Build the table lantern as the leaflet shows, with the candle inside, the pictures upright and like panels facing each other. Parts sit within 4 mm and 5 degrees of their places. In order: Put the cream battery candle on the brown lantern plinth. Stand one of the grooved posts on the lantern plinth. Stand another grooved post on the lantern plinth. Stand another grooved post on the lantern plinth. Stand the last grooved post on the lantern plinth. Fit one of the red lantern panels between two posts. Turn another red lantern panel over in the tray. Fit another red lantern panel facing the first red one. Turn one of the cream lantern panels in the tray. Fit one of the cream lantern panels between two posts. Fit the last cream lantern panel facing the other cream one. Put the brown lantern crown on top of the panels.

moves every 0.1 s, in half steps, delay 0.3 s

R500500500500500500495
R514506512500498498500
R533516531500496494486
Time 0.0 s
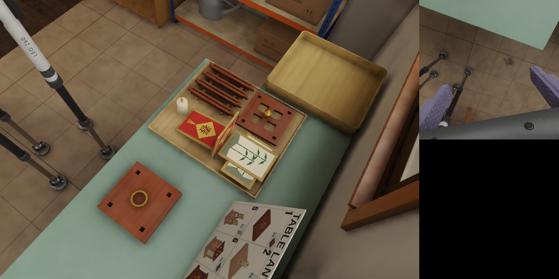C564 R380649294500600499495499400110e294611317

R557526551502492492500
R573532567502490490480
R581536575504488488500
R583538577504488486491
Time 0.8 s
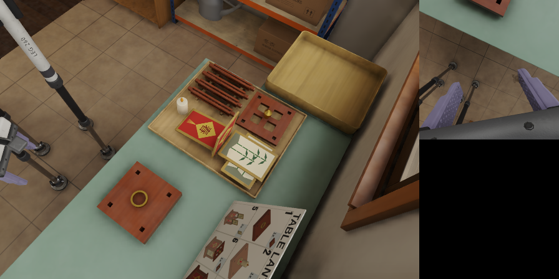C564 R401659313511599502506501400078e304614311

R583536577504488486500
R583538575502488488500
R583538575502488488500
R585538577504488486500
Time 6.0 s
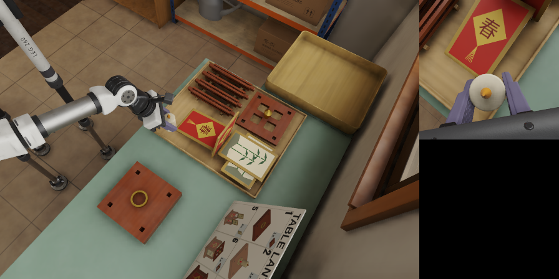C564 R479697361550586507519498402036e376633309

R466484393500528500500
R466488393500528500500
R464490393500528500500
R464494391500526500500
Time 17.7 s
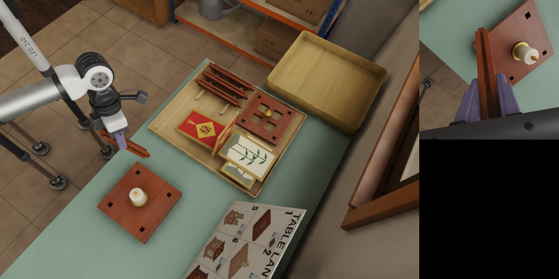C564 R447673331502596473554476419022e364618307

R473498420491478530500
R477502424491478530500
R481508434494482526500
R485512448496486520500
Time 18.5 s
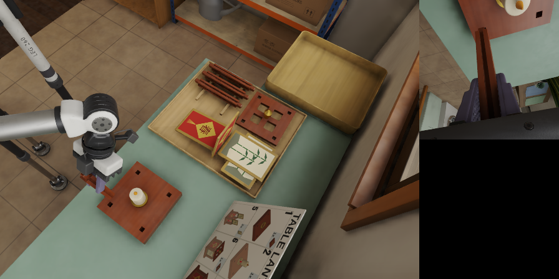C564 R435673301473588460581498441022e362614308

R500500500
hold
R500502500
R500514500
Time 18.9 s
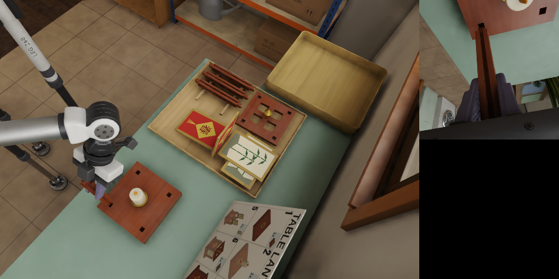C564 R435675299471586458582499443022e362615308

R500528498
R500532498
R500524500
R502512502
hold
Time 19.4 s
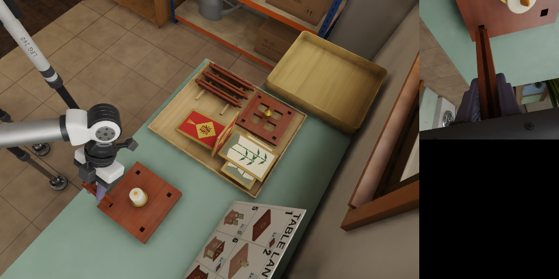C564 R435678299471586458582499443022e363617308

hold
R502508500
R502514500
R502516502
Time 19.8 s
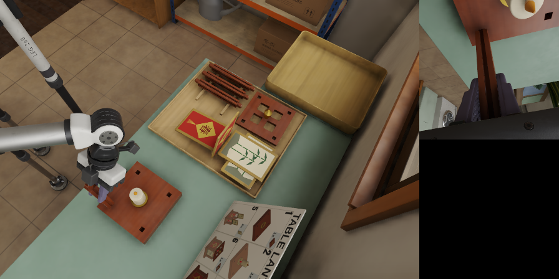C564 R435682299471586458582500443022e363618307

R502512502
hold
R502508500
hold
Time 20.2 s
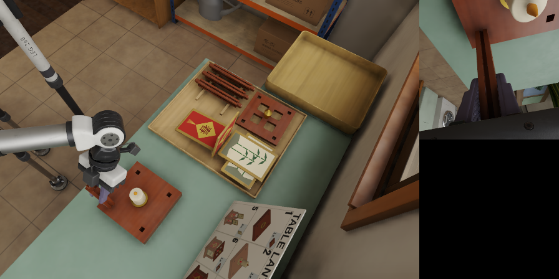C564 R435684299471586458582500443022e364619307

hold
R502508500502500498511
hold
hold
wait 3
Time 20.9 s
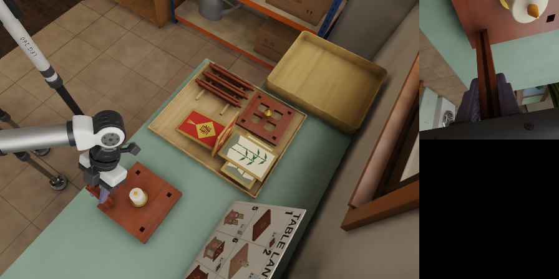C564 R435684299471586457582499443022e364619307

hold
hold
hold
hold
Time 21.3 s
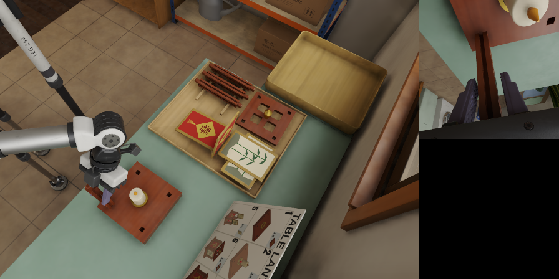C564 R435685299471586458582499443033e364620307

hold
R508476512500500500503
R516452522
R520442528
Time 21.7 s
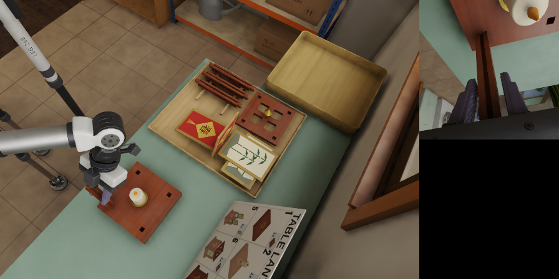C564 R435685299471586458582499443033e364620307

R520450528500498500500
R523468534498492500500
R531486547494486500500
R543506565488478498500
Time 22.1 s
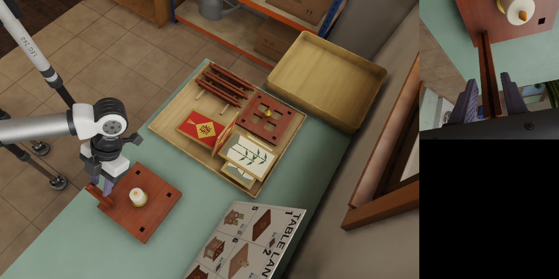C564 R438676303472586458582499443036e366616309

R551522577486470498500
R553534583486464498500
R553538583486464498500
R553536585484464496500
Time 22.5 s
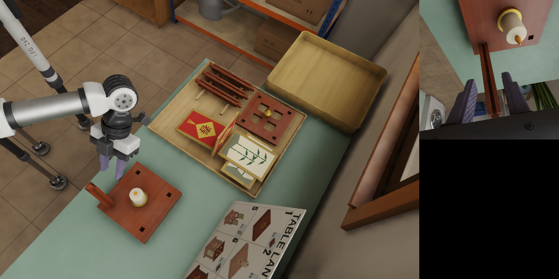C564 R445674314478584450588495454036e372614313

R553536585484464496500
R553532585484464498500
R553530585486464498500
R552528587486464496500e561522549
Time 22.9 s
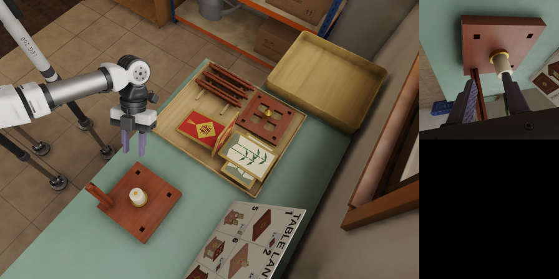C564 R457681332495578437597490479036e385615319

R552526589484464496500
R552524589484464496500
R552524589486464498500
R552522589486464498500
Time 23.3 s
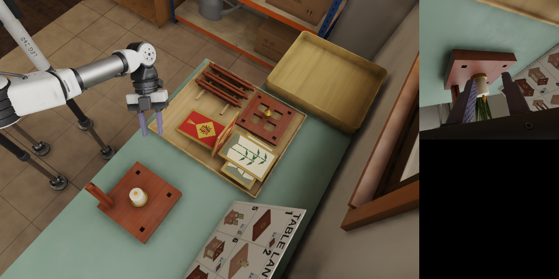C564 R468688350513570430599487506036e398618329

R554522589484464498500
R552522589484464496500
R550520591484464496500
R548518593486464498500
